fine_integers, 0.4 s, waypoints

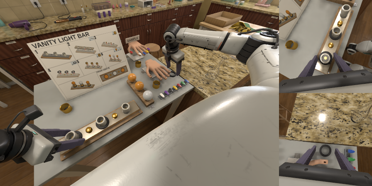R 472 -522 901, -1 -36 -93, -100 3 0, 82. L 368 126 908, 19 -30 -93, -84 -54 0, 70. Base. Head -32 52. Camera 134 -40 1332, 53 -33 -78, -53 -85 0
47190,-52197,90096,19847,-20496,3693,8204,36787,12571,90791,25649,-14114,4794,6976,0,0,0,-5606,9012

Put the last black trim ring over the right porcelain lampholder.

47033,-52251,87992,19847,-20497,3693,8204,37649,12658,95367,25688,-14111,4700,6976,37,1,-1,-5605,9011
